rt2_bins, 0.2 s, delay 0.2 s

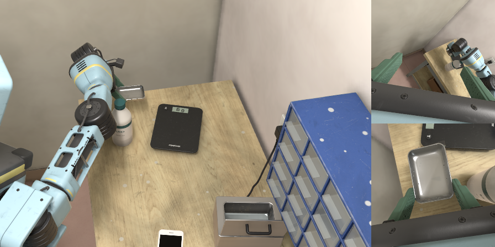R 709 -134 115, 28 -43 -86, -83 -56 0, 68. L 383 298 461, 77 -39 -50, -20 -90 39, 110. Camera -326 -759 1296, 63 23 -74, 39 -92 5

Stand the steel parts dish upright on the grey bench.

0 113 138 102 128 128 138 119 128 128 128 128 128 128 0
